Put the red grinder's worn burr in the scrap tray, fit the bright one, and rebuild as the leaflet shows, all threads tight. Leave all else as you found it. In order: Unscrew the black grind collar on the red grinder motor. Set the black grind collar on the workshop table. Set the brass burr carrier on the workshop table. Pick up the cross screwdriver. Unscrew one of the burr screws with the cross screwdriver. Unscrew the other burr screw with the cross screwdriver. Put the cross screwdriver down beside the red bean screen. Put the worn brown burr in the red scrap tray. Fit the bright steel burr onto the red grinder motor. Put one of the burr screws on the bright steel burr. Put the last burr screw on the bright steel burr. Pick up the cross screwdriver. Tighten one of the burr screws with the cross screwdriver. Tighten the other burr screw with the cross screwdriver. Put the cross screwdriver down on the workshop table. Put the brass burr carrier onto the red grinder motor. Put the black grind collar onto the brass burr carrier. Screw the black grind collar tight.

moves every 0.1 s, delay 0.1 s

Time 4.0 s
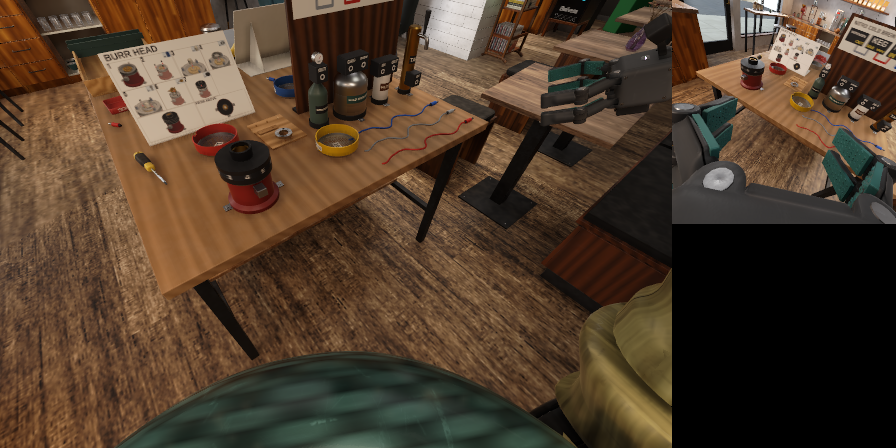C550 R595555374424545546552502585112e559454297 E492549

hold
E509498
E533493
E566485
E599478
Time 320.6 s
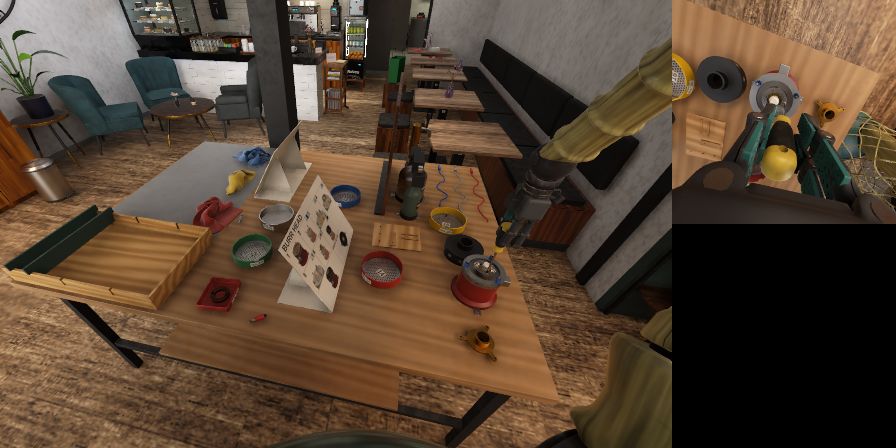C541 R623630393499600502472501404031e605479319 E484540

R497501497498555500500
R496501497498555500500
R495501497498556500500
R495501498498556501500
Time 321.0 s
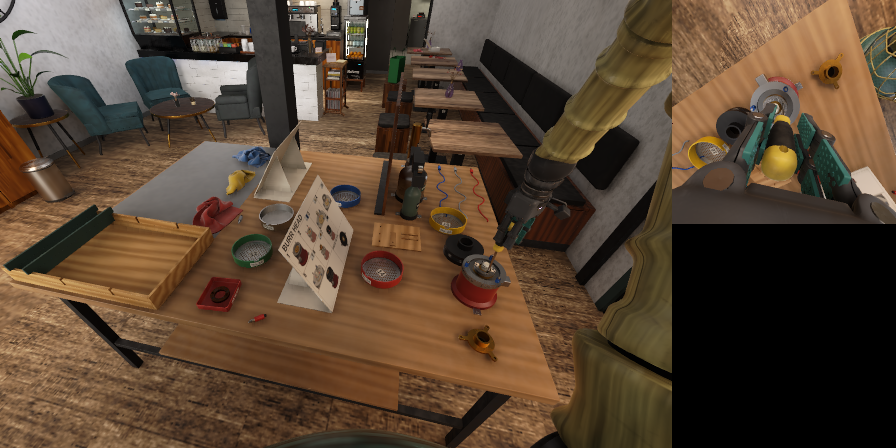C541 R622630393500600501414500448031e586477327 E484540

R494501500499556501500
R495501501498555500500e451513524
R495501501498555500500e449517525
R496501502499556501500e451520524
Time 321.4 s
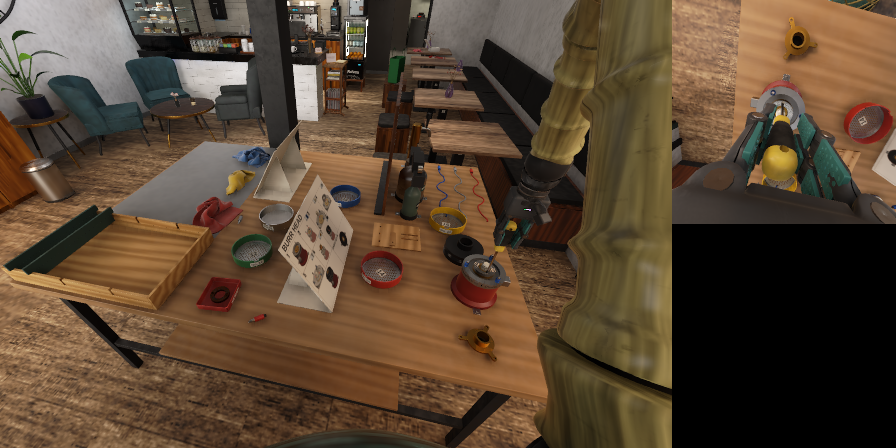C541 R621630393500600501404499530031e567480335 E484540

R496501502499556500500e453523524
R497501503498556500500e456525523
R498501504498556500500
R500501504499556500500e461530521
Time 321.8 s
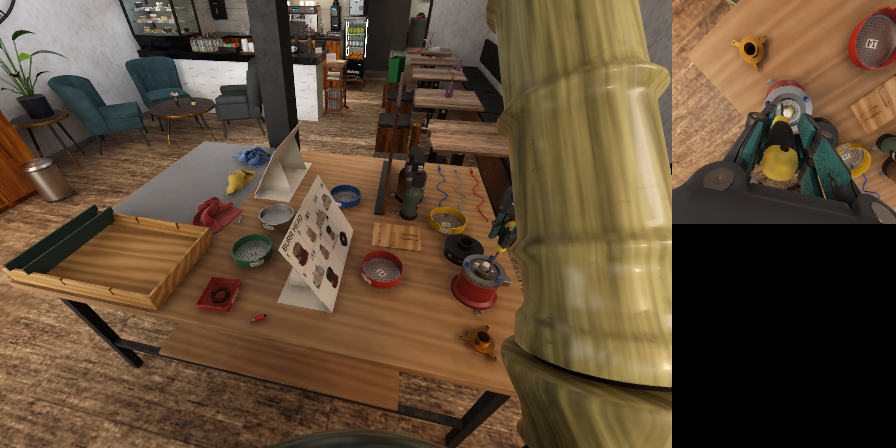C541 R619630394500600501469499595031e548488344 E484540

R501501503499555500500e463532521
R502501503499555500500
R502501502499556500500
R503501501499556500500e473532515
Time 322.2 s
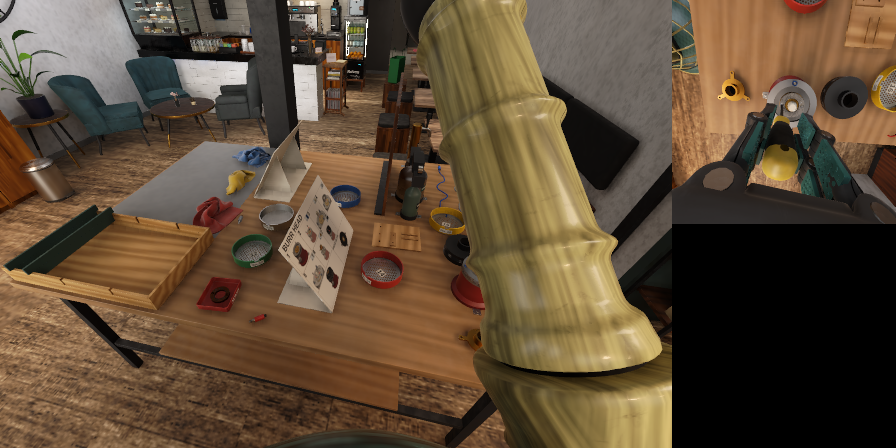C541 R620630396499600501550500587031e534500352 E484540

R503501500499556500500
R503501500498556500500
R503501499499552500500e483527511
R502501498499532500500
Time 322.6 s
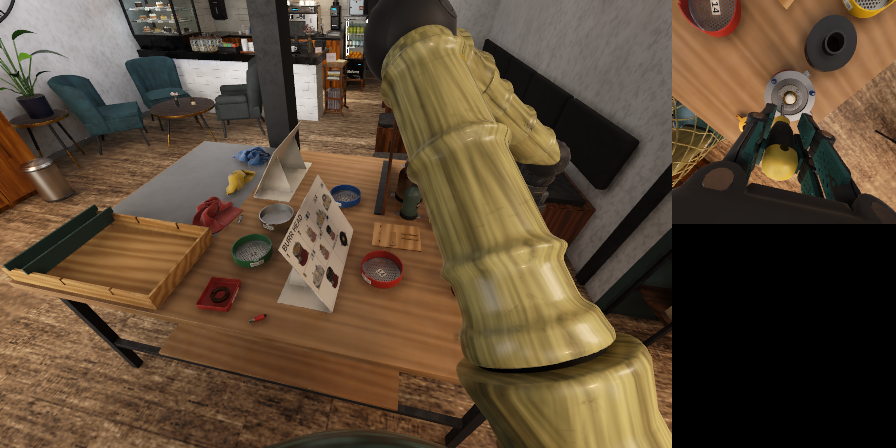C541 R621630396499600501595500530031e524512357 E484540

R500501499499511499500
hold
hold
R500497500
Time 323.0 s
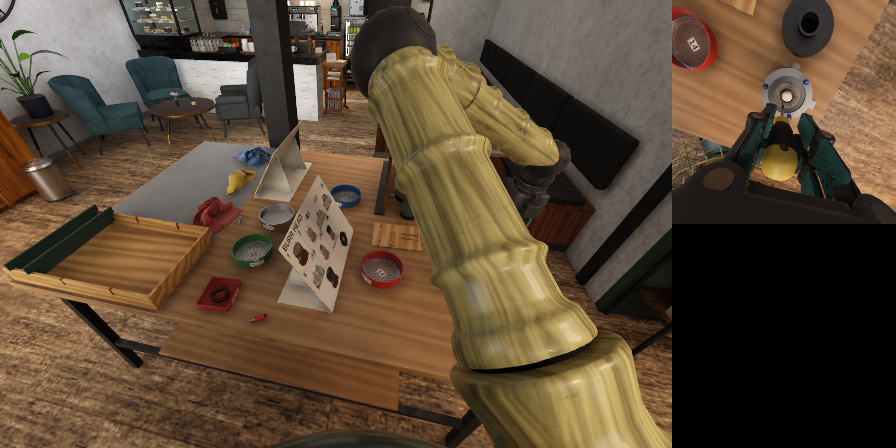C541 R622630397500600501600500491031e521517359 E484540

R499493500499496500500
R497492500499476500500
R495494499500455500500e511477490
R496496498500446500500e515474489
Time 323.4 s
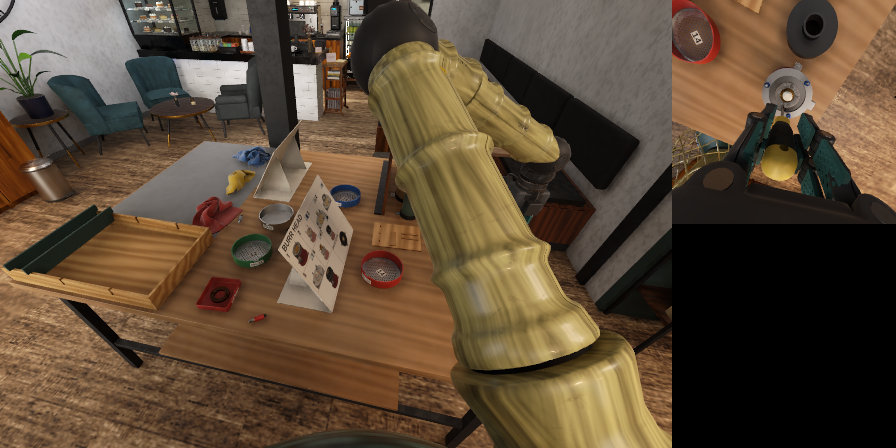C541 R621628396500600500600500506031e522514357 E484540

R496499497500444500500e518473488
R496500497500444500500e522472486
R497500496500444500500e525471485
R498499495500444500500e529471484
